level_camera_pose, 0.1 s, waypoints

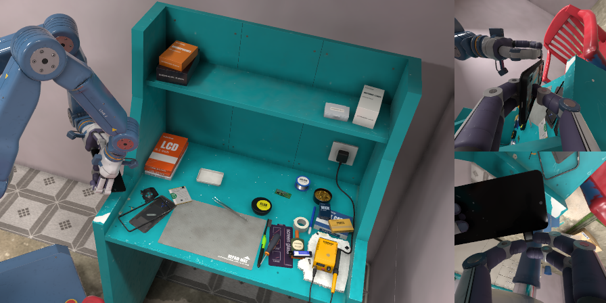R -295 1067 993, -43 90 5, 31 20 -93, 3, tips 0 -14 130, 12 11 132, -12 1 130. L -284 1063 1097, 51 1 -86, -33 93 -18, 0, tips 0 7 145, 12 -6 146, -12 -6 146. Camera 1218, 6 67 74, 100 -8 0
R426767498457590505531520407003t500500500i500500500m500500500 L429766524551501414467593482000t500500500i500500500m500500500

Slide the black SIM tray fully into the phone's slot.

R427767499457590505530519407000t500504498i500493497m500501500 L429766525551501414467592482000t500483491i500517491m500515493
